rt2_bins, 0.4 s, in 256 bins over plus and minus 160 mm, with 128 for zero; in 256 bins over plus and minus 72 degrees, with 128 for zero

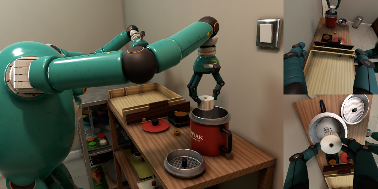R 588 -268 196, 0 0 -100, -100 3 0, 48, tips 0 -33 145, 12 32 147, -12 33 147. L 520 216 272, 12 -82 -57, -99 -16 2, 126, tips 0 75 145, 12 -74 147, -12 -74 147. Camera 188 -981 479, 22 93 -31, 96 -25 -7

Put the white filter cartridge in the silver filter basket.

0 135 122 128 128 128 128 188 128 128 128 128 128 128 128 128 128 128 128 128 128 128 128 0 128 128 128 128 128 128 128 128 128
